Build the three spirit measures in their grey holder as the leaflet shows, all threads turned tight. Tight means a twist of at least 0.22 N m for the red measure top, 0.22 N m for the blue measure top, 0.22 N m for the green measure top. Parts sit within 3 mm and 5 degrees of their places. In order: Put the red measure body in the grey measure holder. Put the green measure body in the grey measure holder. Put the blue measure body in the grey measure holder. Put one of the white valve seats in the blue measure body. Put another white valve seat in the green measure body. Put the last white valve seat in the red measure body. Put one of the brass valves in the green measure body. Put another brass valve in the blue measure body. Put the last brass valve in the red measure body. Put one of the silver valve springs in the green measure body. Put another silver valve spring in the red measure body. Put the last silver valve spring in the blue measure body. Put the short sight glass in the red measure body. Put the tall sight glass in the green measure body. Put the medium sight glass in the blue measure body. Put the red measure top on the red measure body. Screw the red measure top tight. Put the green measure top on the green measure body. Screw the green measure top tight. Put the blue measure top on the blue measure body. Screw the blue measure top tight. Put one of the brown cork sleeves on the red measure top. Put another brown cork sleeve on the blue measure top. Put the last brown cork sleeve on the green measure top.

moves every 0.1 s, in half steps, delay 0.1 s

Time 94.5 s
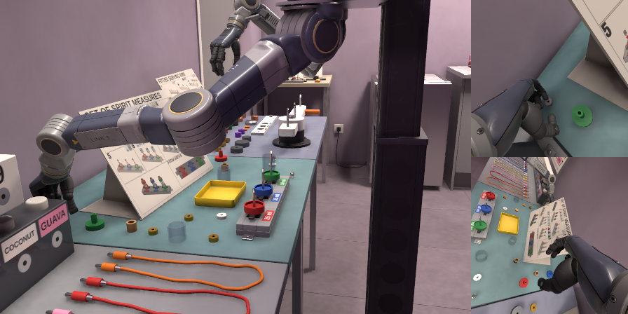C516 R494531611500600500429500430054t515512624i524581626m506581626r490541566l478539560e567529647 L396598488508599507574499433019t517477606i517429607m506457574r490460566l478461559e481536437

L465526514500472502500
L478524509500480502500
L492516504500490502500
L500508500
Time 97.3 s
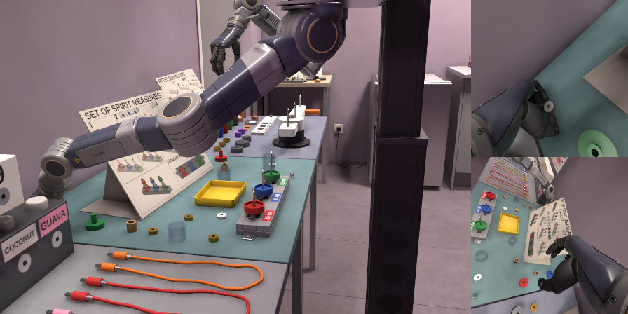C516 R494531611500600500429500430054t515512624i524581626m506581626r490541566l478539560e567529647 L388611492505599509587500451019t517477606i517429607m506457574r490460566l478461559e478540447

hold
hold
hold
hold
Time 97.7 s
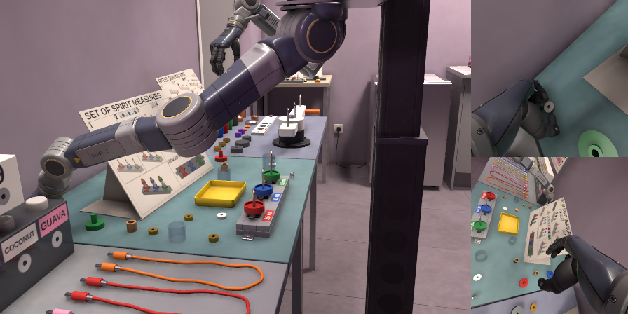C516 R494531611500600500429500430054t515512624i524581626m506581626r490541566l478539560e567529647 L388610492505599509587500451019t517477606i517429607m506457574r490460566l478461559e478540447

hold
Lt500496500i500504501
Lt500495500
Li500505500
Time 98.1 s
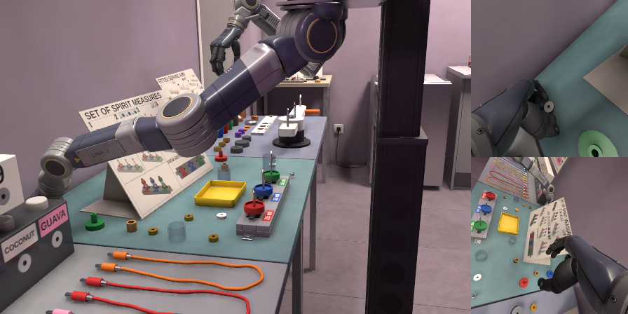C516 R494531611500600500429500430054t515512624i524581626m506581626r490541566l478539560e567529647 L388610492505599509587500451017t517476606i517430608m506457574r490460566l478461559e478540447

Li500505500
Li501505500
Lt501499500i501505500
Lt501498500i501505500
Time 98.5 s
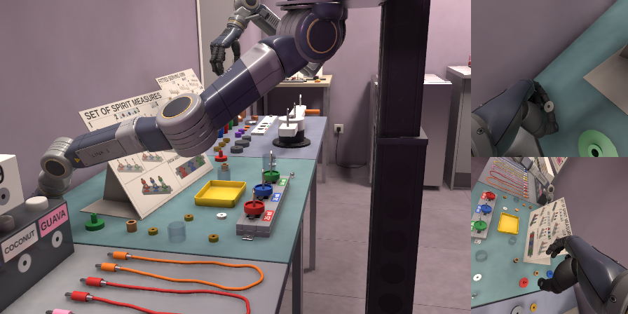C516 R494531611500600500429500430054t515512624i524581626m506581626r490541566l478539560e567529647 L388610492505599509587500451011t517472606i517435608m506457574r490460566l478461559e478540447

Lt500500499i500502499r500500499
Lt500497498i500503498m500500497r500500497l501500498
Lt500495498i500505497
Lm500500497r500500497l501499497
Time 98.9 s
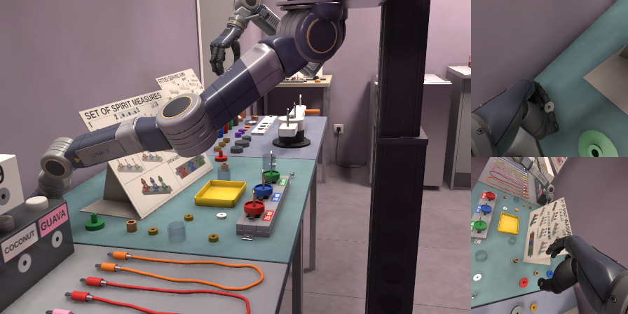C516 R494531611500600500429500430054t515512624i524581626m506581626r490541566l478539560e567529647 L388610492505599509587500451010t517472606i518437608m506457574r490460565l478461559e478540447

L504494500t500494499i501507498m500500497r500500497
L504490500m500500497r500500497l501500498
L502484498t501495498m500500497r500500497l500500498
L502482498m500500497r500500497l500500498
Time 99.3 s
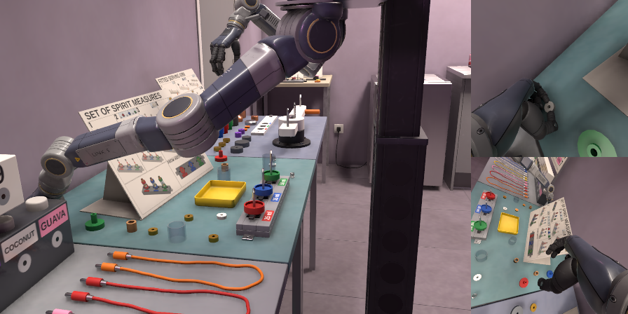C516 R494531611500600500429500430054t515512624i524581626m506581626r490541566l478539560e567529647 L388609492505599509587500451008t517471607i518438608m506457569r490460561l479460556e478539446

L502480500
L502480500m500500497r500499497l500499498
hold
Lm500500497l500499498
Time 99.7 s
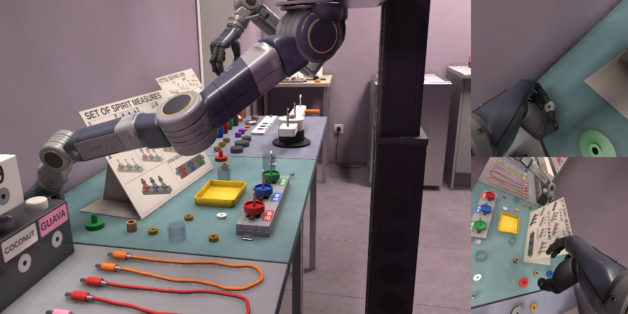C516 R494531611500600500429500430054t515512624i524581626m506581626r490541566l478539560e567529647 L388606492505599509587500451008t517471607i518438608m506457566r491460559l479460554e478538445

L502498500
Lm500499498r499499499l500499499
hold
hold
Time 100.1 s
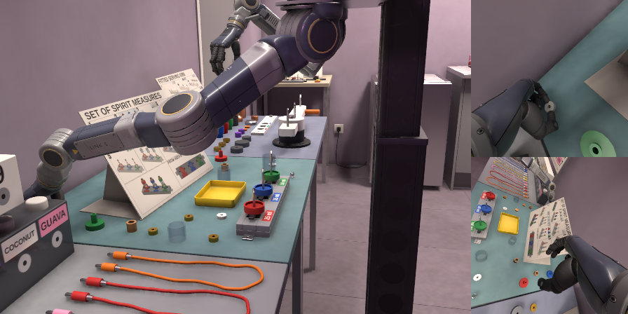C516 R494531611500600500429500430054t515512624i524581626m506581626r490541566l478539560e567529647 L388606492505599509587500451009t518471607i518437608m506456563r490459557l478458552e478538445

L518488493500508500500t500495497m500499500r500498499
L533478488500518500500
L549474483500526500500
L561474483500532498500
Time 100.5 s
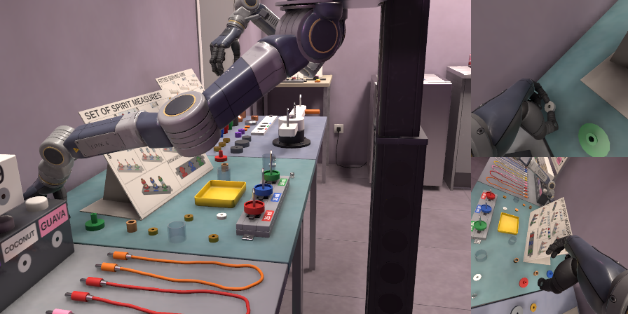C516 R494531611500600500429500430054t515512624i524581626m506581626r490541566l478539560e567529647 L393603490506599509582500443009t517470607i518437608m506455563r490457556l478458551e482539439

L567474483500534498500e530500458
L569476484500536500500e530498460
L571476484500536500500
L573476486500536498500
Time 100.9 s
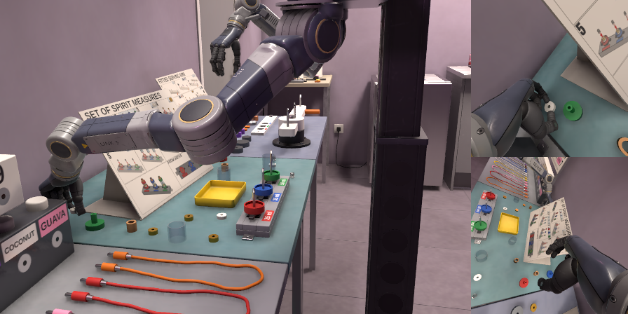C516 R494531611500600500429500430054t515512624i524581626m506581626r490541566l478539560e567529647 L407597487507600506564500424009t517470607i518437608m506455563r490457556l478458551e490539429

L576478490500536498500
L578480492500536498500e531500472
L582480498500534498500e531498472
L586480502500534498500e533500476
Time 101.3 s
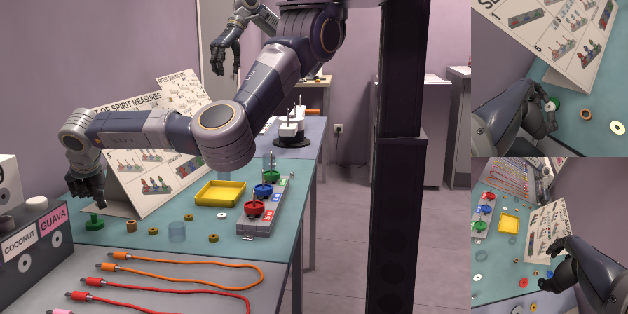C516 R494531611500600500429500430054t515512624i524581626m506581626r490541566l478539560e567529647 L424592484509600504542500409009t517470607i518437608m506455563r490457556l478458551e498540423

L592484507500536498500e533504480
L597486515500536498500e531504482
L597488521500536498500e529504486
L597490525500536498500e525504489
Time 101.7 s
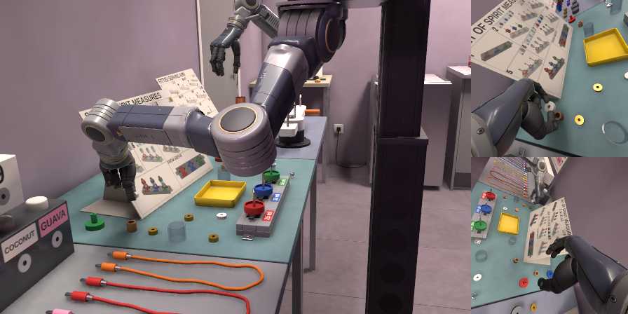C516 R494531611500600500429500430054t515512624i524581626m506581626r490541566l478539560e567529647 L444589487509600501516500401009t517470607i518437608m506455563r490457556l478458551e506541418

L600492529500536498500e522506493
L598492531500536498500e518506495
L594492533500534498500e510502497
L590492533500534498500e504502500
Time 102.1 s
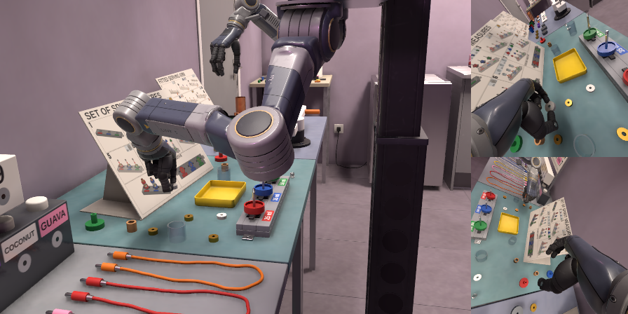C516 R494531611500600500429500430054t515512624i524581626m506581626r490541566l478539560e567529647 L465587493510600498489499401009t517470606i518437608m506455563r490457556l478458551e510542417

L584488532502536498500e496500502
L580486530502536498500
L578486530500534498500
L574486530500534500500
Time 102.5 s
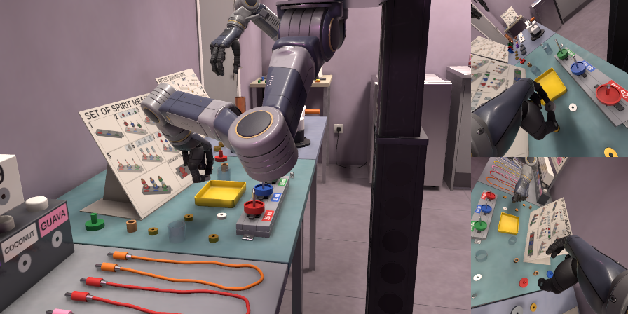C516 R494531611500600500429500430054t515512624i524581626m506581626r490541566l478539560e567529647 L481585499509599496466500406009t517470607i518437608m506455563r490457556l478458551e510542417

L572486528500536500500
L569484526500536498500
L567486527500534498500e459496520
L567488527500534500500
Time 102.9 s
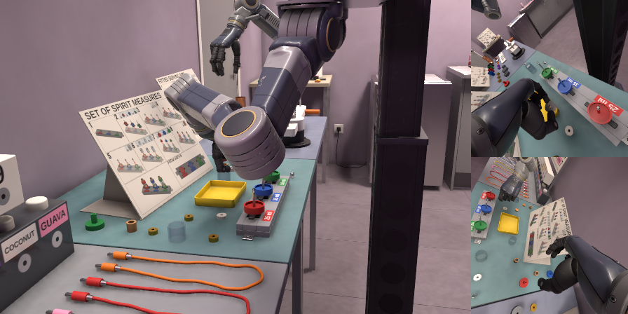C516 R494531611500600500429500430054t515512624i524581626m506581626r490541566l478539560e567529647 L499581506508599493439500421009t517470607i518437608m506455563r490457556l478458551e501542421

L565490525502532500500
L561494523502530500500
L547502518500524500500
L531510510500516498500
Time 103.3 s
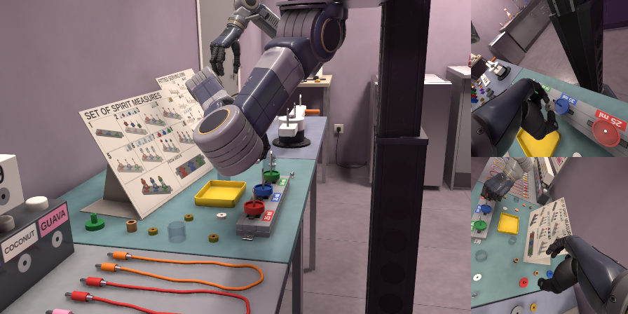C516 R494531611500600500429500430054t515512624i524581626m506581626r490541566l478539560e567529647 L512580512506599492422500438009t517470607i518437608m506455563r490457556l478458551e493543429

L516512505500508498500
L506510502
L502508498
L500506498
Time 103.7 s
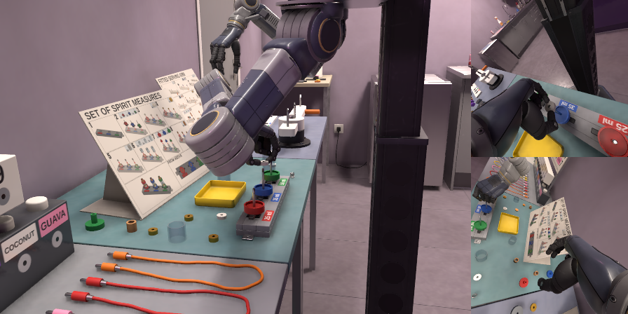C516 R494531611500600500429500430054t515512624i524581626m506581626r490541566l478539560e567529647 L515582513506599491418500442009t517470607i518437608m506455563r490457556l478458551e493544430

hold
hold
L502500498
hold
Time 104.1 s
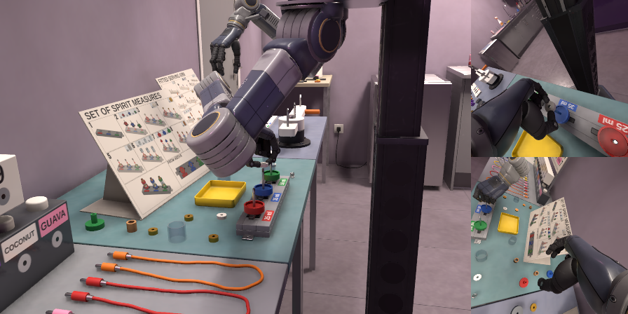C516 R494531611500600500429500430054t515512624i524581626m506581626r490541566l478539560e567529647 L515583513506599491419500442009t517470607i518437608m506455563r490457556l478458551e493544430

hold
hold
L500502500
L500504500
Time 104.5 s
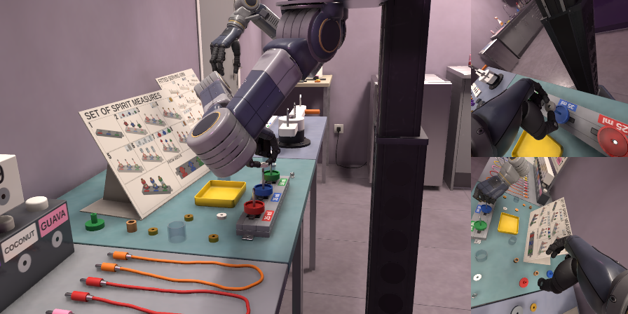C516 R494531611500600500429500430054t515512624i524581626m506581626r490541566l478539560e567529647 L515583513506599491419500442009t517470607i518437608m506455563r490457556l478458551e493544430

L502504500
L502504498i502508496
L502506498
L502506498
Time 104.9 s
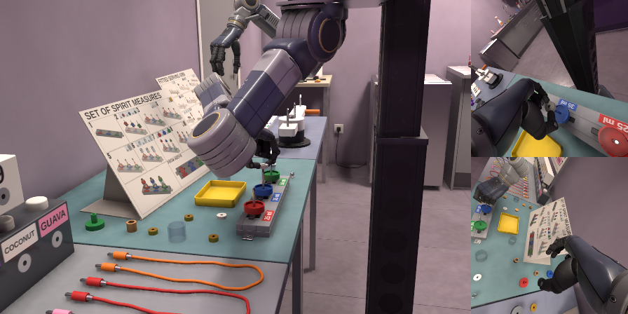C516 R494531611500600500429500430054t515512624i524581626m506581626r490541566l478539560e567529647 L515584513506599491419500442009t517470607i518437608m506455563r490457556l478458551e493545430

L502504498
L502506498
L502510498
L500514498
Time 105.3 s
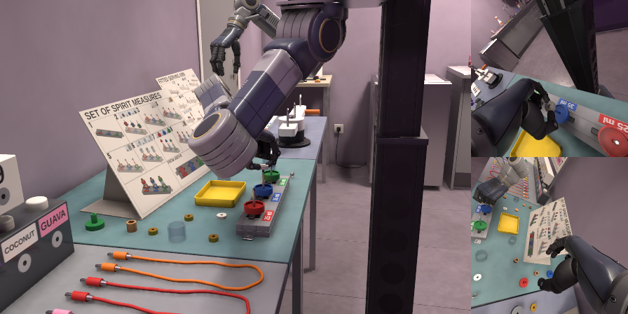C516 R494531611500600500429500430054t515512624i524581626m506581626r490541566l478539560e567529647 L515585513506599491419500442008t518470606i519438608m506455563r490457556l478458551e494545430

L500498498
hold
hold
hold
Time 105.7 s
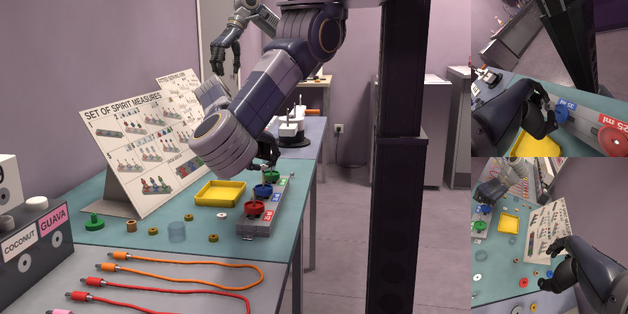C516 R494531611500600500429500430054t515512624i524581626m506581626r490541566l478539560e567529647 L515585513506599491419500442008t518470606i519438608m506455563r490457556l478458551e494545430

hold
hold
L502496498
L502494498
